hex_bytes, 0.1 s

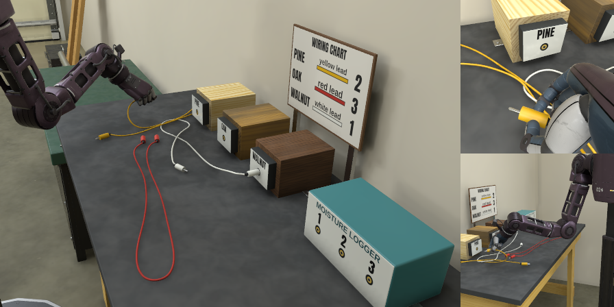R -252 513 1321, 6 84 55, 93 15 -33, 3, tips 14 26 90, 16 46 92, 6 37 53, -8 34 48, -18 34 43. Base. Camera 586, 1 46 89, 100 -2 0

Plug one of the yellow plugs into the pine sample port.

7ED8A67FB76683893AFFF800800800800800800800800800800800800800800800800800800
